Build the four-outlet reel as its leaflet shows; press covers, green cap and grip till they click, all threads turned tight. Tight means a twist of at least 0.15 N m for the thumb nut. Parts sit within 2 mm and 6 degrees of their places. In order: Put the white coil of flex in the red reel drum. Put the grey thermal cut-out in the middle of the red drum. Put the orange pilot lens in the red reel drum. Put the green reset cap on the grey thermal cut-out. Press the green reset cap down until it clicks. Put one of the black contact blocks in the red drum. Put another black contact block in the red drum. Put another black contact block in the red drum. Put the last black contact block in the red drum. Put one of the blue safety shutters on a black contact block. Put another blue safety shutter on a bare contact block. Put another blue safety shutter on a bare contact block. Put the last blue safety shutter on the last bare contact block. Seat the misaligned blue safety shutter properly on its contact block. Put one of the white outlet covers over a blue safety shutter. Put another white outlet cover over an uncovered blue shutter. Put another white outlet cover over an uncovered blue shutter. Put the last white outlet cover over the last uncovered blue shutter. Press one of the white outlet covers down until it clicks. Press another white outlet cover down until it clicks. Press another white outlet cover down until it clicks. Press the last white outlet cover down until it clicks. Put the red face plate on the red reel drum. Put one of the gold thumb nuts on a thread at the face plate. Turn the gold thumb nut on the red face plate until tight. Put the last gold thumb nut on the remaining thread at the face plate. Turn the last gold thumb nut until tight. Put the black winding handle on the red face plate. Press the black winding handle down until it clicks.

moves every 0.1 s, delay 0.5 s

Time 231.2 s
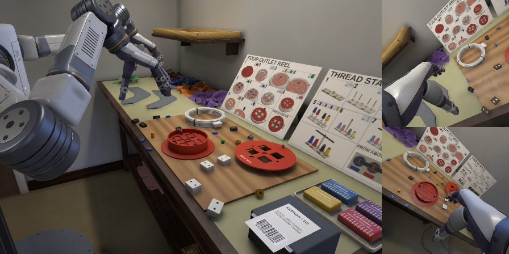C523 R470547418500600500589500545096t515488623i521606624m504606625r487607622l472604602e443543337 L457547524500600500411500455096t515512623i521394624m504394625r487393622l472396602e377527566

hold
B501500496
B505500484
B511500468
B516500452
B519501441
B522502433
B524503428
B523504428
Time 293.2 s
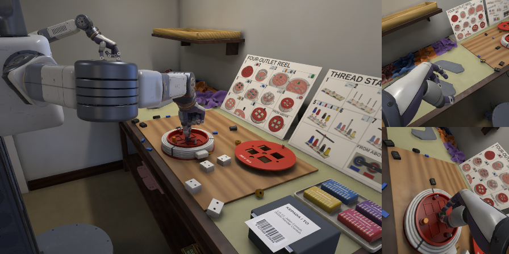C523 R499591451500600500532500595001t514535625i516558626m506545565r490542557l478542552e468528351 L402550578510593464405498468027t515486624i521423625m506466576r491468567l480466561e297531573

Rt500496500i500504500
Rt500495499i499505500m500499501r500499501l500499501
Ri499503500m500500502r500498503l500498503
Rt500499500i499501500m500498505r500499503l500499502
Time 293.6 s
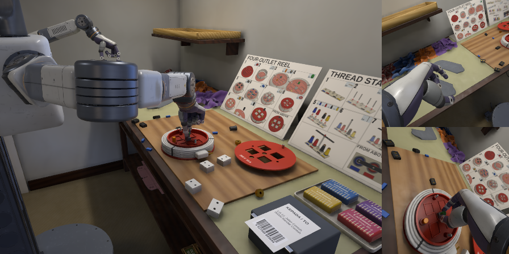C523 R499591451500600500532500595002t515535625i516559626m506544566r490542559l478541553e468528351 L402550578510593464405498468027t515486624i521423625m506466576r491468567l480466561e297531573

Rt501501500l501498503
R500496500m500500503r500500502l501498503
R500489500m500500502r500500502l501498503
R500483500m500500502r500500502l500500502
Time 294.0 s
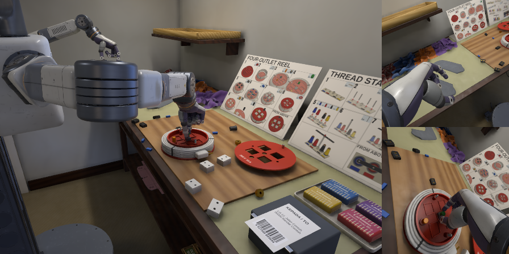C523 R499591451500600500532500595008t514530625i516563626m506545566r490542558l478541553e468528351 L402550578510593464405498468027t515486624i521423625m506466576r491468567l480466561e297531573

R500481500m500500502r500500502l500500502
R500485500m500500502r500500502
R500492500m500500502r500500502l500500501
Rm500500502r500500502l500501501
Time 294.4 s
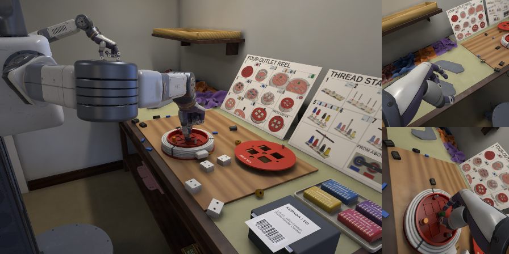C523 R499591451500600500532500595008t515531625i515564626m506543570r490541562l479538556e467527351 L402550578510593464405498468027t515486624i521423625m506466576r491468567l480466561e297531573

hold
hold
Rt504502500i500503500m500500501
Rt528514496i499525500m499501514r500499507l501500501
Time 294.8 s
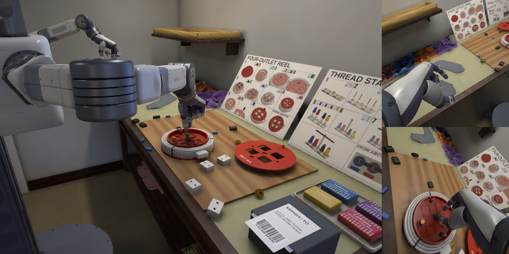C523 R499584451500600500532500595008t515531625i515563626m506543573r490541564l479538559e467527350 L402550578510593464405498468027t515486624i521423625m506466576r491468567l480466561e297531573

Rt546532484i503554492m497529546r499506532l500500516
Rt546548468i507567478m496582544r494547553l493522540
Rt521555457i510553473m497602516r494592534l483563537
Rt495546462i509527481m501579487r494593503l481577513
Rt489527477l485559491
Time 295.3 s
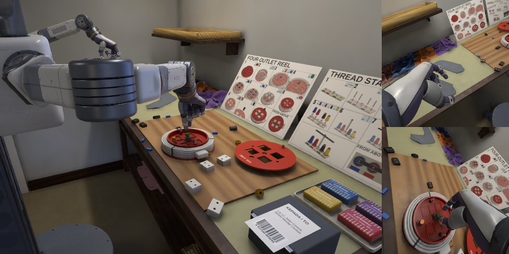C523 R499584451500600500532500595008t523533625i515569626m506543577r490540567l478539560e467527350 L402550578510593464405498468027t515486624i521423625m506466576r491468567l480466561e297531573

Rt495509492i501498502m502507494r499519487l495522490
Rt499494504i495479517m500481511r500495503l498504497
Rt495479512i491447527m499434516r502451517l502481510
Rt483465513i492421521m501404484r505411495l512441506
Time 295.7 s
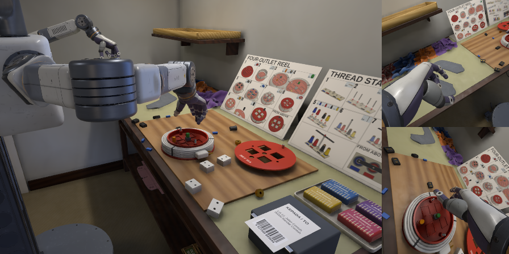C523 R499584451500600500532500595032t566592583i524638602m503640614r484621616l464592603e467527350 L402550578510593464405498468027t515486624i521423625m506466576r491468567l480466561e297531573

Rt471456503i497429507m502420458r506416463l518427481
Rt471462497i500457498m503460455r506451447l515444461
Rt479474493l509480463
Rt490489497i500497499m500498493l504497483
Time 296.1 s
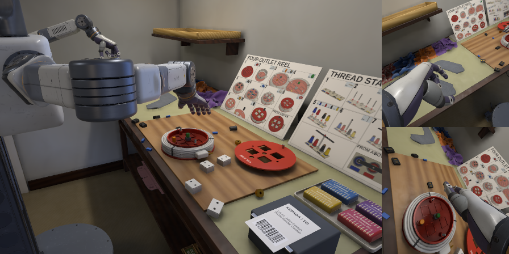C523 R499584451500600500532500595011t557595581i521619618m504623621r483625612l459612595e467527350 L402550578510593464405498468027t515486624i521423625m506466576r491468567l480466561e297531573

Rt495498495i500500501m500500495l501499494
R500500499504500500500t497498498i500499500l500500496
R500500497511500500500t498498499
R499501494518500499500t499498499
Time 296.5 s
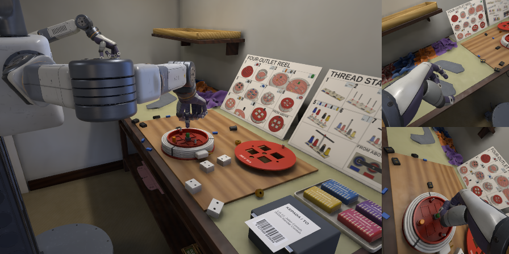C523 R499584451500600500532500595000t528549585i517549625m506544579r490541570l477538567e467527350 L402550578510593464405498468027t515486624i521423625m506466576r491468567l480466561e297531573

R500501493520500499500
R500503493519500499500
R500505495515500499500
R500506497510500499500
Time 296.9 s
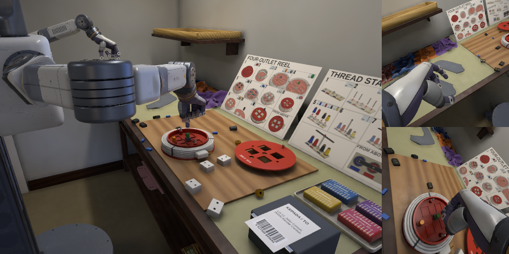C523 R499584451500600506532495595000t521545581i517549625m506544574r490541567l478539560e465528348 L402550578510593464405498468027t515486624i521423625m506466576r491468567l480466561e297531573

R500504499505500500500
hold
hold
hold
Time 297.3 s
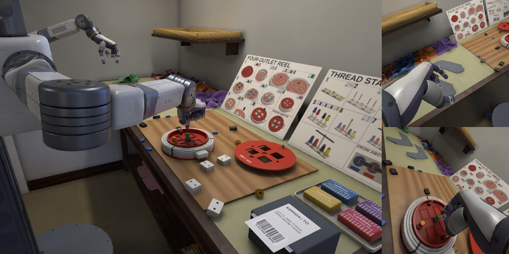C523 R499585449502595530532471590000t521544580i517548625m506544574r490541567l477539560e457535340 L402550577510593464405498468027t515486624i521423625m506466576r491468567l480466561e297531573

hold
R500505500
R500509500
R500511500
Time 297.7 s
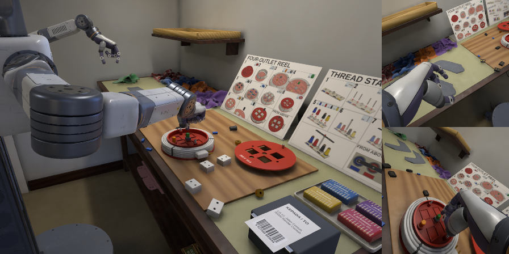C523 R499586449502594534532467589000t521544580i517548625m506544574r490541567l477539560e455536339 L402550578510593464405498468027t515486624i521423625m506466576r491468567l480466561e297531573

R500509500
R500508500
R500509499
R500512499i500499500
R500514499499500500500
R500516499
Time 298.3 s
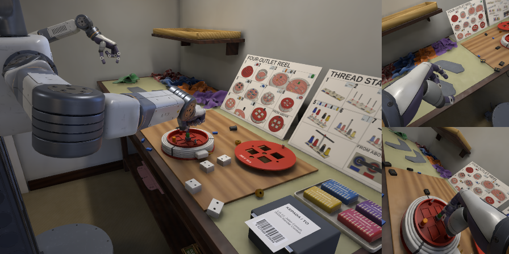C523 R499589449502594534532467589000t521544580i517548625m506544574r490541567l477539560e456536339 L402550578510593464405498468027t515486624i521423625m506466576r491468567l480466561e297531573

R500517499i500498499
R500518499i500497499
R500517499
R500513499i500498499
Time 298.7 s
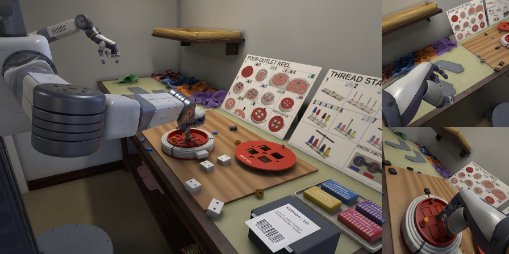C523 R499590449503594535531466589000t521544580i517549625m506544574r490541567l477539560e456536340 L401550578510593464405498468027t515486624i521423625m506466576r491468567l480466561e297531573

R500508499i501497499
R500503499
R500499499i500498499
R500493499i500496499
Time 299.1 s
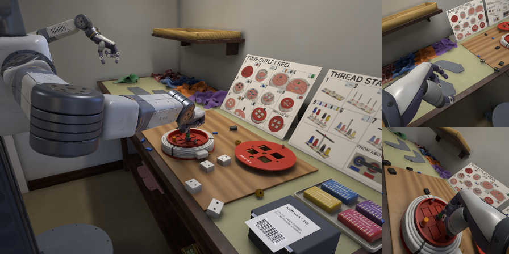C523 R499590450504593536531465588000t521544580i517549625m506544574r490541567l477539560e456536339 L401550577511593464405498468027t515486624i521423625m506466576r491468567l480466561e297531573

R500488500i500495498
R500488500i500498500
Ri500501501
hold
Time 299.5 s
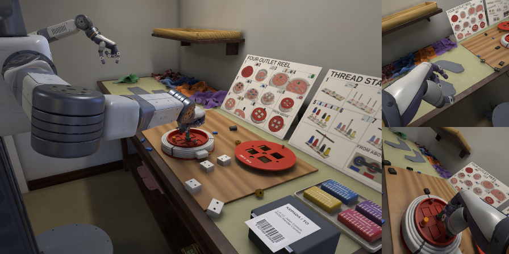C523 R499589449503594535532466589000t521544580i517549625m506544574r490541567l477539560e456536339 L402550578510593464405498468027t515486624i521423625m506466576r491468567l480466561e297531573

Ri500502501
hold
R500498500
R500493500
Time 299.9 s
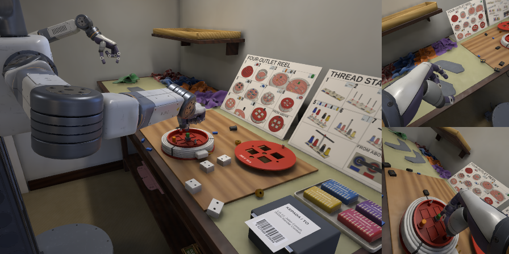C523 R499586449502594534532467589000t521544580i518546624m506544574r490541567l477539560e455536339 L402550578510593464405498468027t515486624i521423625m506466576r491468567l480466561e297531573

R500492500
hold
R499499500
hold
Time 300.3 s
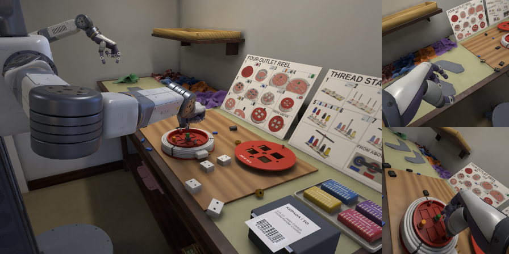C523 R499586449502594534532467589000t521544580i518547624m506544574r490541567l477539560e455536339 L402550578510593464405498468027t515486624i521423625m506466576r491468567l480466561e297531573

hold
hold
R501505501
R501509501
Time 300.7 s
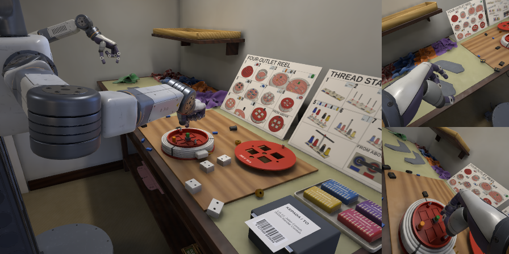C523 R499583449502594534532467589000t521544580i518547624m506544574r490541567l477539560e455536339 L402550578510593464405498468027t515486624i521423625m506466576r491468567l480466561e297531573

R500513500
R500513500501500500500
R500511500
R500509500
R500510500
R500511500
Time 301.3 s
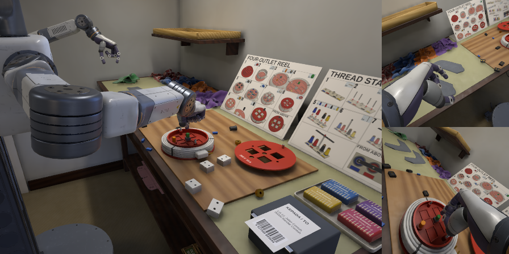C523 R499586449502594534532467589000t521544580i518547624m506544574r490541567l477539560e456536339 L402550578510593464405498468027t515486624i521423625m506466576r491468567l480466561e297531573

R500515499
R500518499i499501500
R500520499
R501522499i499501500
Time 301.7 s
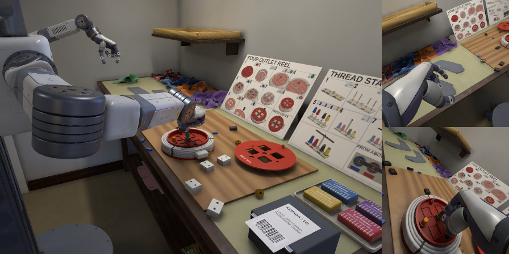C523 R499589449502594535532466589000t521544580i518547624m506544574r490541567l477539560e456536339 L402550578510593464405498468027t515486624i521423625m506466576r491468567l480466561e297531573

R501522498i499502501
R500521498
R500516498
R501510499
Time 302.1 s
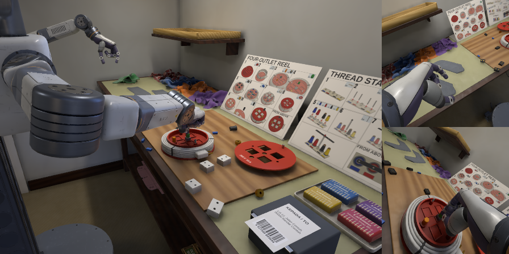C523 R499590450504593537531464588000t521544580i517548624m506544574r490541567l477539560e456536340 L401550577511593464405499468027t515486624i521423625m506466576r491468567l480466561e297531573

R501504499i500499500
R501498500
R501492500i500498499
R501486500i500498499
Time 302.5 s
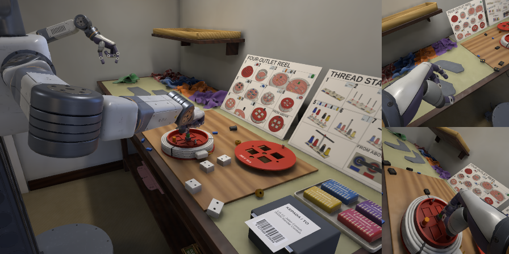C523 R499590449504593537531464588000t521544580i517550625m506544574r490541567l477539560e456536339 L401550577511593464405499468027t515486624i521423625m506466576r491468567l480466561e297531573

R500488500
Ri500499500
Ri500498500
R500500500i500499500
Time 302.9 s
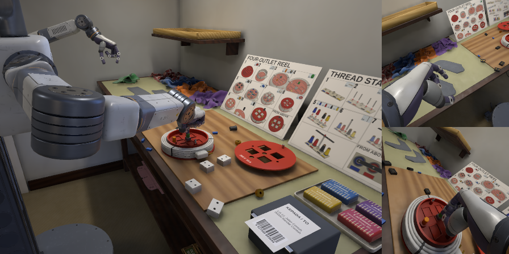C523 R499589449502594535532466589000t521544580i517549625m506544574r490541567l477539560e456536339 L402550578510593464405498468027t515486624i521423625m506466576r491468567l480466561e297531573

Ri500501500
R500496500
R500489500
R500483500i500502501
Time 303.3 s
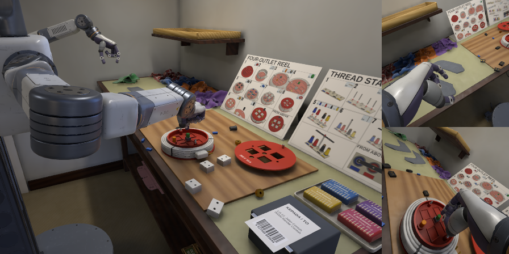C523 R499586449502594535532467589000t521544580i517547624m506544574r490541567l477539560e455536339 L402550578510593464405498468027t515486624i521423625m506466576r491468567l480466561e297531573

R500481500i500502501
R500485500
R500492500
hold
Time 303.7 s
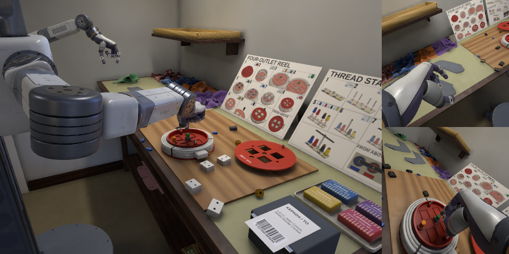C523 R499584449502594535532467589000t521543580i518545624m506544574r490541567l477539560e455536339 L402550578510593464405498468027t515486624i521423625m506466576r491468567l480466561e297531573

hold
hold
Rt500501502i499503501
Rt499499518i498518504
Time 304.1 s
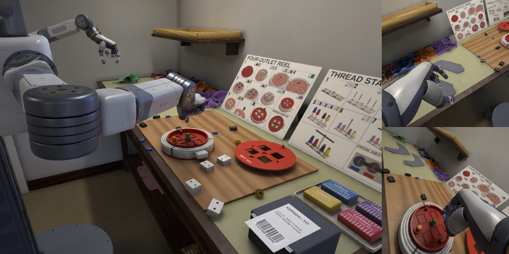C523 R499578449502594535532467589000t521544580i518547624m506544574r490541567l477539560e455536338 L402550578510593464405498468027t515486624i521423625m506466576r491468567l480466561e297531573

Rt496481538i497538504
Rt495458541i498549499l501500500
Rt495447525i500541495
Rt497461507l501500500
hold
Rt500493498i500507498
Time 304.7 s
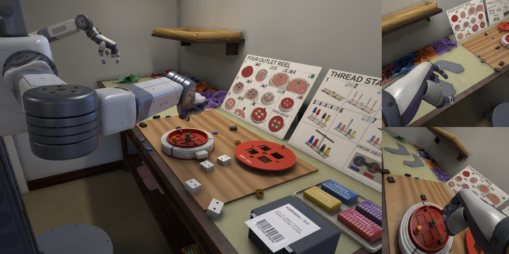C523 R499578449502594535532467589000t520542598i516564628m506544574r490541567l477539560e455536338 L402550578510593464405498468027t515486624i521423625m506466576r491468567l480466561e297531573

hold
hold
R499502508498504502500t500505501i500496501
R498505516496509503500t500518502i500489502
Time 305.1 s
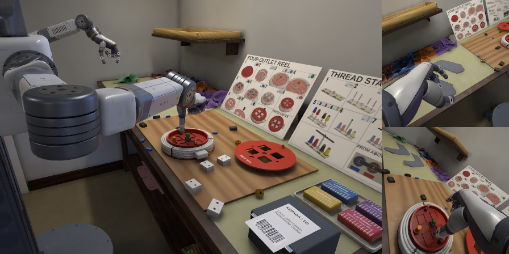C523 R499578449502594535532467589066t515491624i516600625m506544574r490541567l478539560e455536338 L402550578510593464405498468027t515486624i521423625m506466576r491468567l480466561e297531573

R498507525495514504500i500489501
R498508528495516505500t500514500i500488500e525486523
R498506528495517506500t500511500i500490500
R499504524495518507500t500513500i500488500
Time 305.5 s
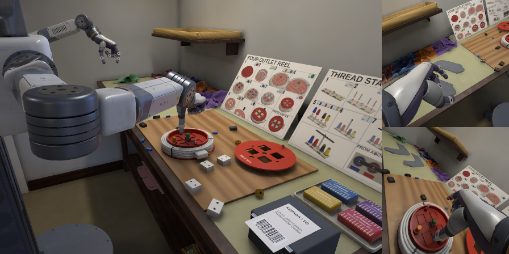C523 R499578450502594534533467589070t515489623i515604624m506544574r490541567l478539560e455535339 L402550577510593464405498468027t515486624i521423625m506466576r491468567l480466561e297531573

R499505522495519507500t500514500i500488500
R499506522496518507500t500511500i500489500
R499508523496518507500t500507500i500489500
R500511522497518507500t500501499i500496499m500500499r500500499
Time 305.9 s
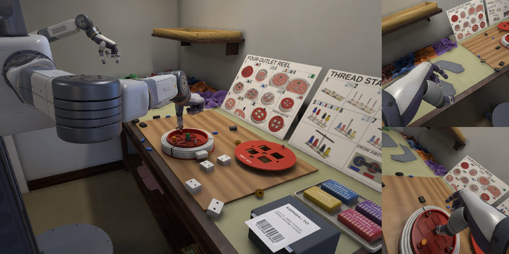C523 R498581460501596527552476582043t515508624i516589626m506544574r490541567l478539560e464531347 L402550578510593464405498468027t515486624i521423625m506466576r491468567l480466561e297530573

R499516522497518508500t500501500i500496500m500500501e521493536
R499520521498517508500t500502499i500496499m501500500
R499520519498515507500t500506499i500492499m500500497r500500497l501501498
R499517515498513506500t500501500i500499500m500501500r500499500l501500500
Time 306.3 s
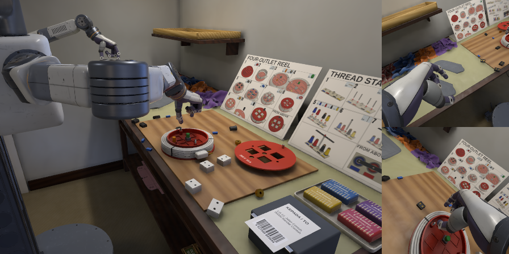C523 R498584468498598521572487568022t515522625i516575626m506544574r490541567l478539560e474527359 L402550578510593464405498468027t515486624i521423625m506466576r491468567l480466561e297530573

R499510509499508503500t500504500i500497500m500500499r500500499l500500499
Rt499498501i499503501m500500502r500500502l500500501
Rl500500501
Rt500497500r500500501
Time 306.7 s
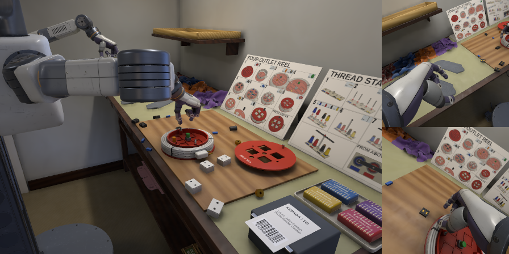C523 R497591476492598519586497551016t515525624i516569625m507543573r490541565l479539559e481526372 L402550578510593464405498468027t515486624i521423625m506466576r491468567l480466561e297531573

hold
hold
hold
R494504506
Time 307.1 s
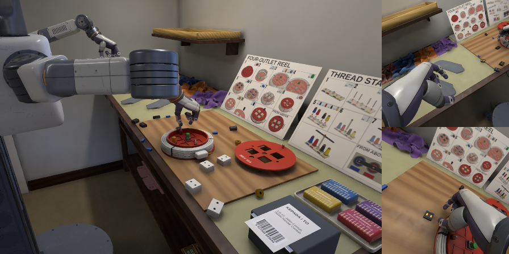C523 R497593478491598519590500544016t515525624i515569625m506543574r490540566l479539559e483527377 L402550578510593464405498468027t515486624i521423625m506466576r491468567l480466561e297531573

R489508512
R485512516
R486513515500499501500
R490515510
R495515505500500500500
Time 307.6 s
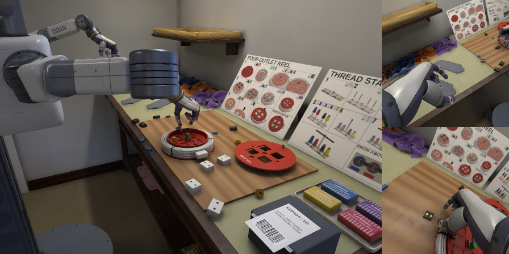C523 R497593479491598519590500544018t515524624i515570626m506544574r490540566l479539560e483527377 L402550577510593464405498468027t515486624i521423625m506466576r491468567l480466561e297531573

R499510501
hold
hold
R500500500
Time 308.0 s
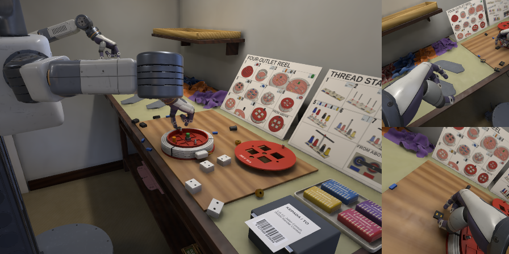C523 R491598485490598519589500545018t515524624i515570626m506544574r490540566l479539560e486529384 L402550578510593464405498468027t515486624i521423625m506466576r491468567l480466561e297531573

hold
Rt500505501i500494500
hold
Rt500505500i500494500
Rt500506500i501494500
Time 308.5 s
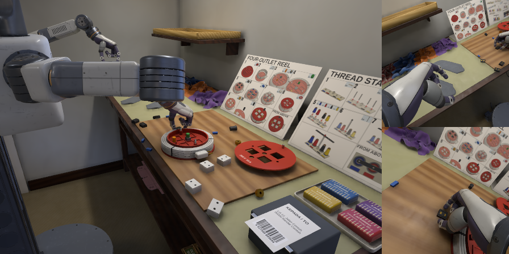C523 R491601485491598519589500545018t515524624i515570626m506544574r490540566l479539560e486531385 L402550578510593464405498468027t515486624i521423625m506466576r491468567l480466561e297531573

Rt500506500i501494500
Rt500501499i500497499
Rt500505498i500494498m500500499r500500499l500500499
Rt500509497i501490497m500500497r500500497l501500497
R500496500t501510497i502492497
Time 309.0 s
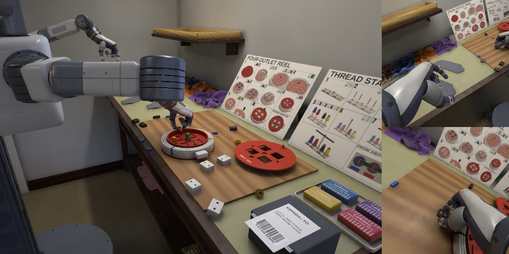C523 R491601485491598519589500545010t515529625i515564626m506544574r490540566l479539560e486531385 L402550578510593464405498468027t515486624i521423625m506466576r491468567l480466561e297531573

R500488500i501491497m500500497r500500497e499490500
R500475499m500500497r500500497l501500497
R500462498t501509498m500500497
R500460487m500500497r500500497
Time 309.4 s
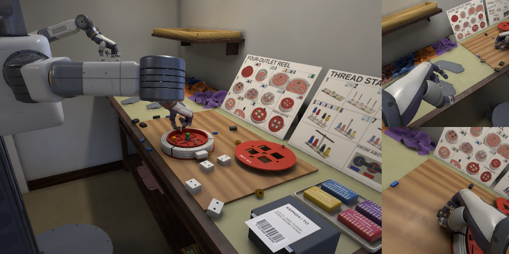C523 R491601485491598519589500545009t515529624i515562626m506544573r490540565l479539559e486531385 L402550578510593464405498468027t515486624i521423625m506466576r491468567l480466561e297531573

R499469468m500500497r500500497l500500498
R499484451e478497447
R499493443m500500497r500501497l500500498
R499502445
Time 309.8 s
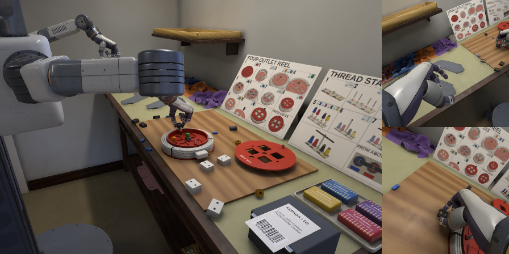C523 R491593484491598519589500545008t515530624i515562625m507544569r490540561l480539555e485526383 L402550578510593464405498468027t515486624i521423625m506466576r491468567l480466561e297531573

R499511451m500500497l500501499
R499518465
R500522483m500501498r499501499l500501499
R500518495
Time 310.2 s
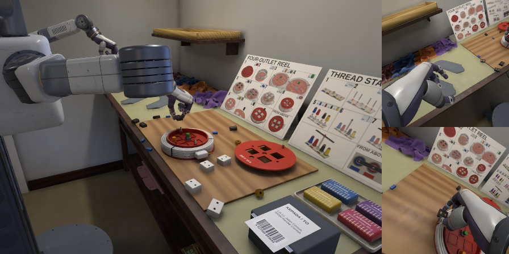C523 R491584469491598519589500545008t515530624i515562625m507544566r491540558l479539553e478524366 L402550577510593464405498468027t515486624i521423625m506466576r491468567l480466561e297531573

R500511500
Rr500502499l500501499
hold
hold
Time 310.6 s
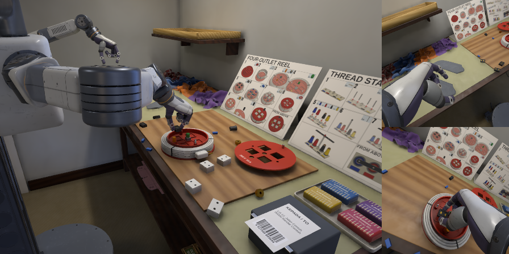C523 R490590454491598519589500545009t515530624i515562625m507544563r490541557l479540552e468531351 L402550577510593464405498468027t515486624i521423625m506466576r491468567l480466561e297531573

hold
R502502501501500508500
R503504501502500514500
R503504500502500512500
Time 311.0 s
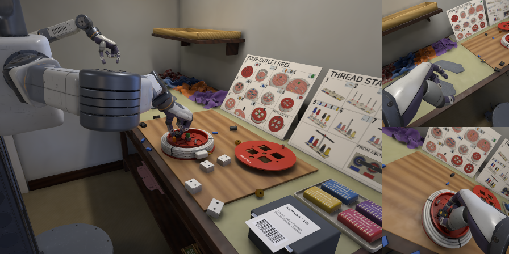C523 R490592454491598519589500545009t515530624i515562625m507545563r490543556l478541551e468531351 L402550578510593464405498468027t515486624i521423625m506466576r491468567l480466561e297531573

R501503500
hold
R501501500
R502501499
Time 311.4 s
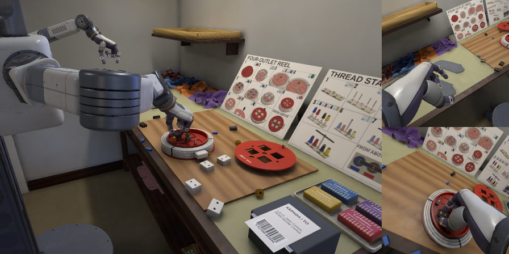C523 R490593454482596520589507545009t515530624i515562625m507545563r490543556l478541551e468531351 L402550578510593464405498468027t515486624i521423625m506466576r491468567l480466561e297531573

R503501499
R502501499
R501501500
R499502500499500496500
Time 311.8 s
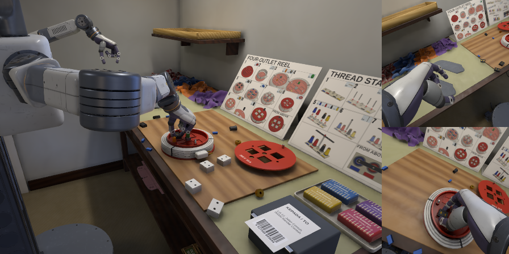C523 R491594454478595521589511545009t515530624i515562625m507545563r490543556l478541551e468531351 L402550578510593464405498468027t515486624i521423625m506466576r491468567l480466561e297531573

R498502501499500493500
R497502501498500490500
R496501501498500491500
R497500501499500494500
